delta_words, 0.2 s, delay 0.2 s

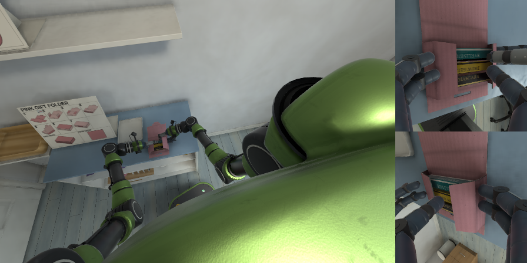R -220 849 380, -60 79 -13, 77 61 17, 44, tips 0 -31 145, 12 30 147, -12 30 147. L -302 834 345, 37 81 46, 89 -45 7, 65, tips 0 43 146, 12 -42 147, -12 -35 145. Base. Camera 893, 0 89 46, 100 0 0

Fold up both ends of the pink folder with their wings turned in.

R left 2 down 1 near 1 tipaway 0 close 1t500499500i500499499m500499499 L right 24 down 11 near 3 tipaway 6 ccw 1 tipleft 12 open 35t500510500i500490500m500451494 B500500500
